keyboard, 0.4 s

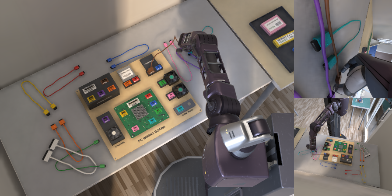R 369 1568 901, 54 66 -52, 54 20 82, 20, tips 12 17 104, 13 62 105, 5 37 63, -9 34 56, -18 33 50. Base. Camera 1583, 3 92 40, 100 -3 0

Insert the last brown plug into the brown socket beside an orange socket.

> x12 thumb 0 6 0 index -1 -6 0
